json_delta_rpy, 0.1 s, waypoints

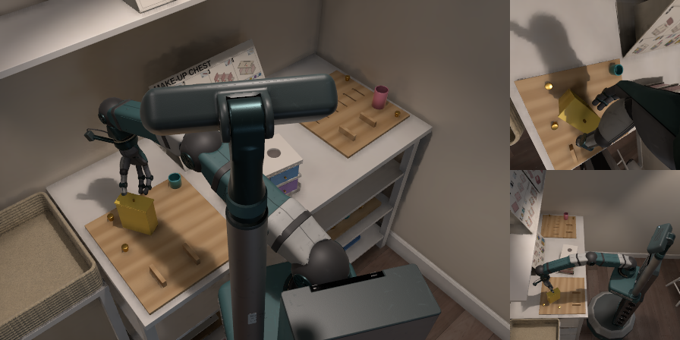R 537 368 931, -69 20 -70, 52 -54 -67, 66, tips 15 6 125, 21 88 125, 4 87 126. Base. Camera -431 253 1980, 67 -16 -73, -23 -97 0

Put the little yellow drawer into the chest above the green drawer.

{"arm": {"position": {"x": -29.7, "y": 7.8, "z": -35.5}, "rotation": {"roll": 0.2, "pitch": -0.1, "yaw": 0.2}, "grip": 0.68, "thumb": {"thumb_x": -0.1, "thumb_y": 0.4, "thumb_z": -0.5}}, "base": {"forward": 0.1, "left": 0.0, "turn_left": 0.0}}
